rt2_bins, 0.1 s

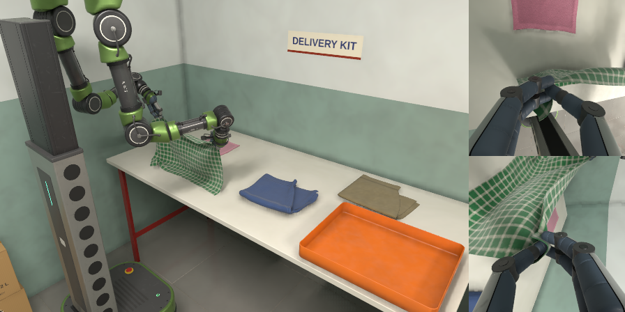R 498 -252 1048, 43 76 -48, 23 42 88, 0, tips 0 -5 144, 12 1 147, -12 1 147. L 526 203 1055, 20 -33 -92, -9 -94 32, 0, tips 0 6 143, 12 1 146, -12 1 144. Base. Camera -575 -1377 1704, 66 62 -43, 67 -74 -2

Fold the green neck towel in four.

0 134 127 122 125 130 129 255 128 128 128 128 128 128 128 128 128 134 128 122 130 128 129 255 128 128 128 128 128 128 128 128 128 128 128 128
